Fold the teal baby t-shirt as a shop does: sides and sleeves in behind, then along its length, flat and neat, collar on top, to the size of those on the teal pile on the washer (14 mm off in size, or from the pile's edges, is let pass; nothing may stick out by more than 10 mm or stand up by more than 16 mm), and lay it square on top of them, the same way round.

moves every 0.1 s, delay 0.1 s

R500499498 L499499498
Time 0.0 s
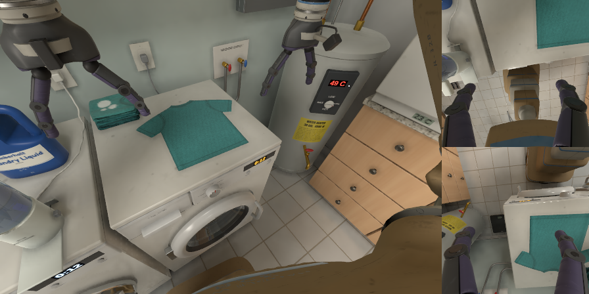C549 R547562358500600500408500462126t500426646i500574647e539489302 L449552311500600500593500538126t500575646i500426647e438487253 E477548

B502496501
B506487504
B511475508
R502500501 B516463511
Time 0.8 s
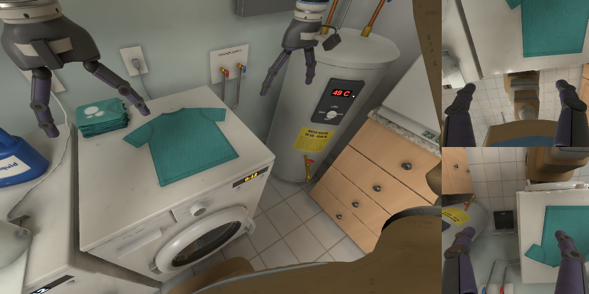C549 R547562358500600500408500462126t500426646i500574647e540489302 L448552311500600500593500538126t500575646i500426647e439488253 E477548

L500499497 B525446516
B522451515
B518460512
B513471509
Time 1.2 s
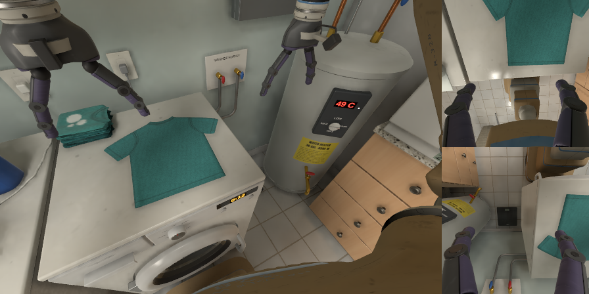C549 R547562358500600500408500462126t500426646i500574647e539488301 L448552310499600500593501538126t500575646i500426647e438487252 E477548

B506485504
hold
hold
hold
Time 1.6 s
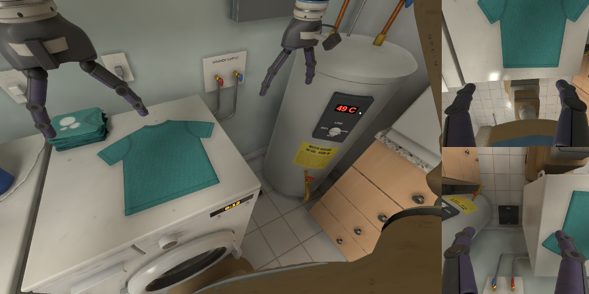C549 R546562358500600500408500462126t500426646i500574647e539488301 L448551310500600500593500538126t500575646i500426647e438487253 E477548

hold
hold
hold
hold
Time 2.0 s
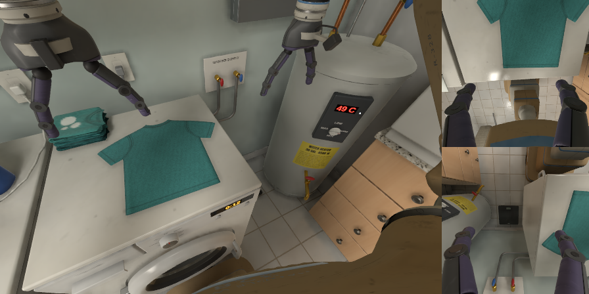C549 R547562358500600500408500462126t500426646i500574647e539489302 L449552311500600500593501538126t500575646i500426647e439487253 E477548

hold
hold
hold
E503500
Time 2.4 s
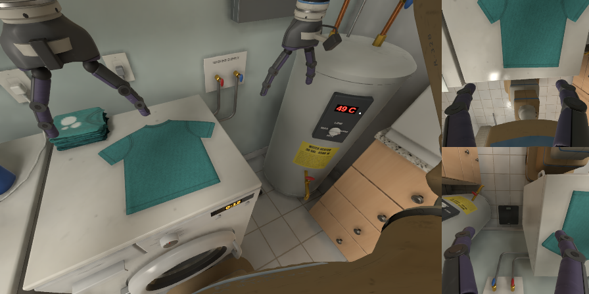C549 R547562358500600500408500462126t500426646i500574647e540489302 L449552311500600500593500538126t500575646i500426647e439487253 E477548

E521498
E550496
E579494
E593493
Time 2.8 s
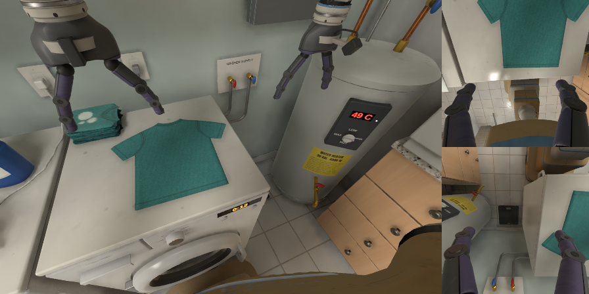C548 R566562349500600500403500477126t500426646i500574647e550489295 L462552318500600500597500523126t500575646i500426647e443488262 E486547

E585493
E557495
hold
hold
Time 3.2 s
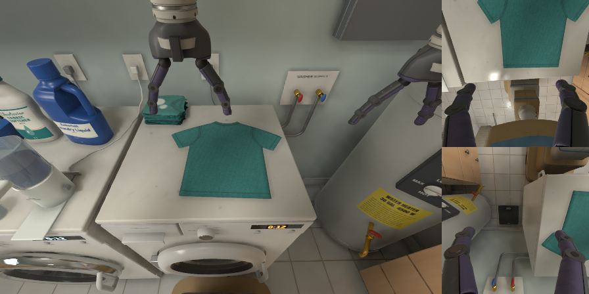C547 R598563325500600500400500506126t500426646i500574647e567489277 L489552325500600500600500494126t500575646i500426647e455488277 E502546

hold
hold
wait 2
L495506505503502499500t500495500i500506500
L491512512505504498500t500488500i500512500
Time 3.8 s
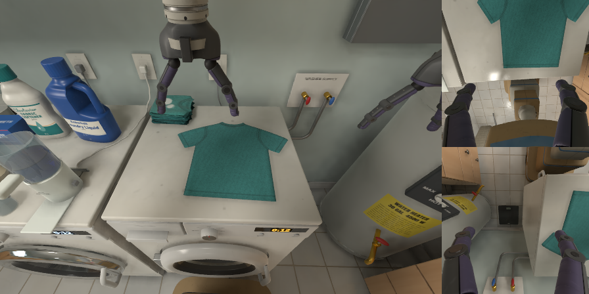C547 R599563324500600500400500507126t500426646i500574647e567489276 L490552325500600500600500493126t500575646i500426647e455488278 E503546

L489515516507504498500t500488500i500511500
L490514516507504498500t500490500i500511500
L491514515507504498500t500493500i500511500
L491514515507505497500t500495500i500511500
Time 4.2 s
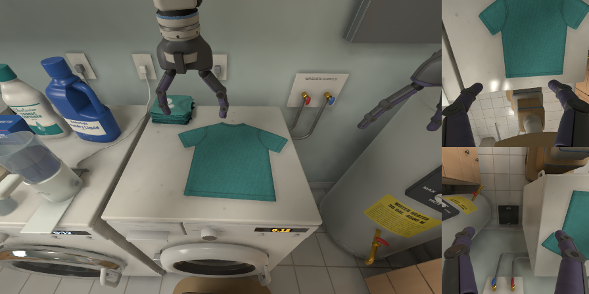C547 R599563324500600500400500507126t500426646i500574647e568489276 L487558332502600508599499488104t500561646i500439647e447489283 E503546

L490514515508505497500t500495500i500511500
L490514515507504498500t500494500i500511500
L490514515507504498500t500493500i500511500
L491514516507504498500t500492500i500511500
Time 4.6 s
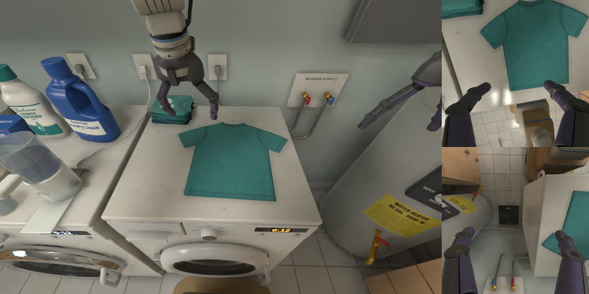C547 R599563324500600500400500507126t500426646i500574647e568489276 L484565339506598517598497481083t500553646i500453647e438492287 E503546

L490514516507505498500t500492500i500512500
L490515516507505498500t500492500i500512500
L490514515507504497500t500492500i500512500
L491514515507504497500t500490500i500506500
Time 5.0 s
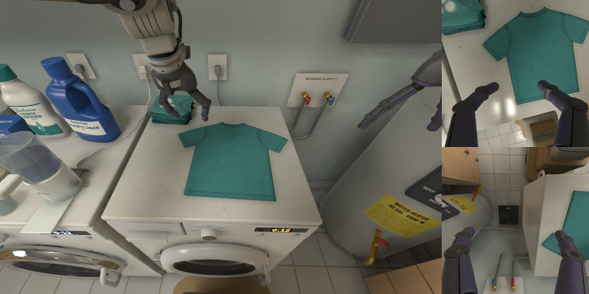C547 R599563324500600500400500507126t500426646i500574647e568489276 L480572347511596527596496473056t500542646i500469647e429496292 E503546

L491514516508504498500t500488500i500506500
L490515516508505498500t500488500
L490514515507505498500t500497499i500506499
L490514516507505497500t500489497i500518494
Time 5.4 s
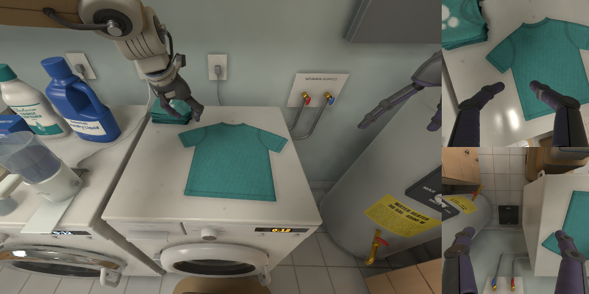C547 R599563324500600500400500507126t500426646i500574647e568489276 L477578354515593535595496468037t500529647i500475647e425499294 E503546

L491514516507504497500t500496499i500505499e489511506
L491515516507504498500t500489498i500511497
L491514516507504498500t500501502i500491503
L491515516507505498500t500502501
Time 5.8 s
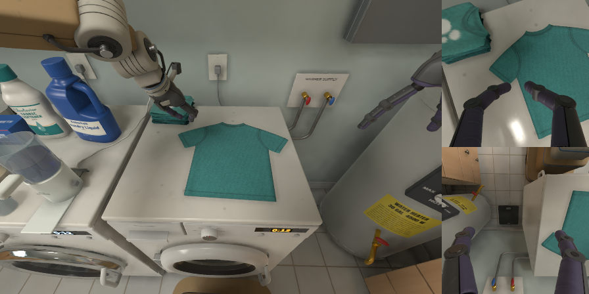C547 R599563324500600500400500507126t500426646i500574647e568489276 L474584361521588542592497461018t500521645i500486644e420504296 E503546

L491514516507505497500
L491514516508504497500e485522507
L490514516508504498500i500498500e484525507
L491514515507504498500e485528507
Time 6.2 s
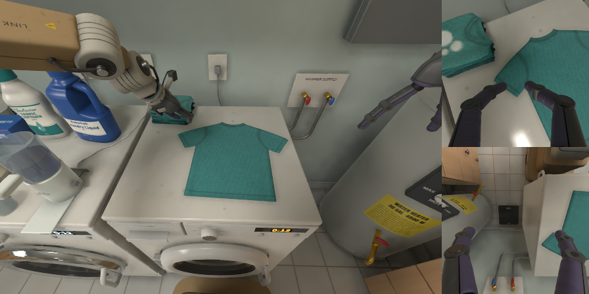C547 R599563324500600500400500507126t500426646i500574647e568489276 L470591369528582550589498454028t500523646i500478647e412513299 E503546

L491514515507505498500e487524505
L491514515507504498500
L494508509
L498502502502501499500
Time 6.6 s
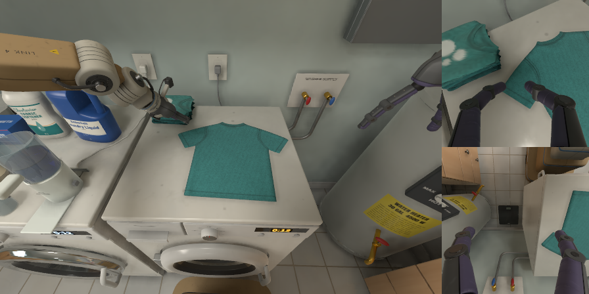C547 R599563324500600500400500507126t500426646i500574647e568489276 L467598376532577555586500449029t500523646i500477647e408521301 E503546

L500498499
hold
hold
hold
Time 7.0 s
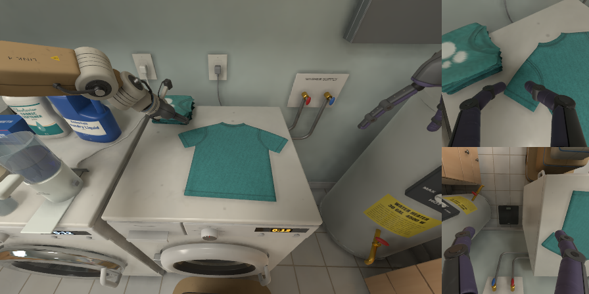C547 R599563324500600500400500507126t500426646i500574647e568489276 L467598377533576555586500449029t500523646i500477647e408521301 E503546

L500498498
L501497498
L501497498
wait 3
R500499499
R501500502501500500500
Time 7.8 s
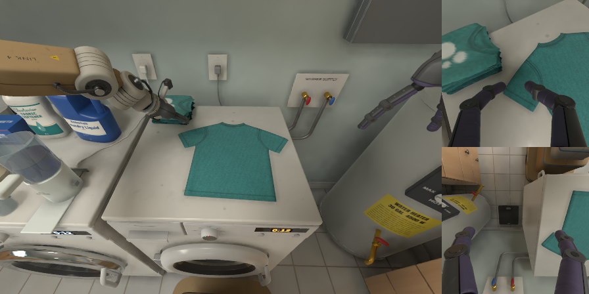C547 R599563324500600500400500507126t500426646i500574647e568489276 L467598376533576556586500449029t500523646i500477647e408521300 E503546

R502501506503500500500
R503502512506499500500
R505503519509499499500e501510509
R507504525511498499500e501514512
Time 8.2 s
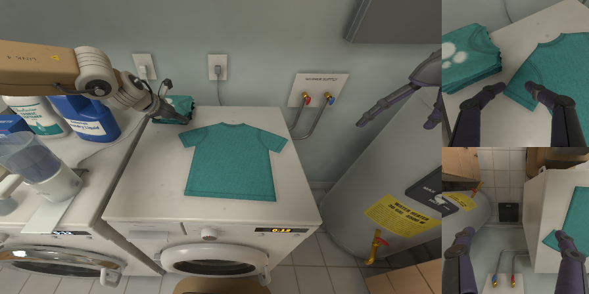C547 R600564327500600504400500506126t500426646i500574647e568490277 L467598376533576556586500449029t500523646i500477647e408521300 E503546

R508505531513497498500e501516514
R509504536515496498500e501516513
R509503541518495497500e500519515
R507501544519492496500e499522516
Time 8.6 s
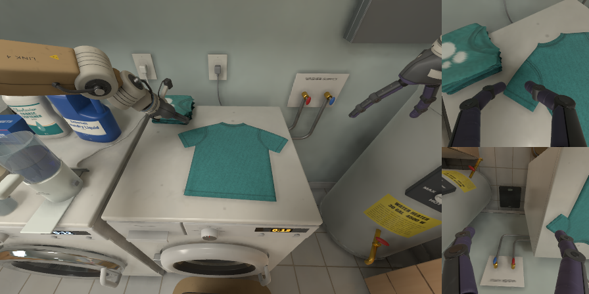C547 R604566342502597524400502502126t500426646i500574647e568497283 L467597376533576556586500449029t500523646i500477647e407521300 E503546

R504500547521489495500e499525517
R500499549522487495500e499527517
R494499550523484495500e499530517
R485499548522480495500e498531515
